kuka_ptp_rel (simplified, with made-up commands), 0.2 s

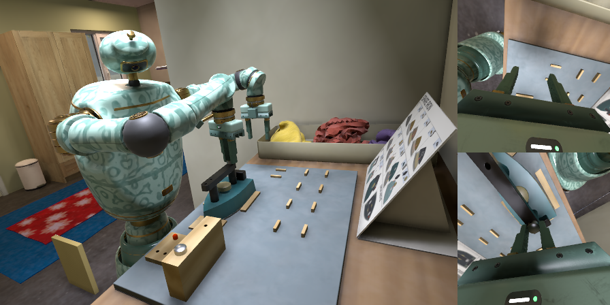R joints 104 11 -80 102 -130 123 160, 439 10 951, 1 1 -100, -93 37 0, 23. L joints 120 59 -97 122 137 -111 8, 439 251 952, 0 0 -100, 100 -1 0, 60. Torso joints 224. Base. Camera 824 -659 1226, -48 82 -31, 88 46 -13

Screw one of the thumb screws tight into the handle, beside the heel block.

R: PTP_REL {A1 -0.02, A2 -0.02, A3 0.01, A4 -0.07, A5 -0.01, A6 0.01, A7 0.15}
R: GRIP(38.1)
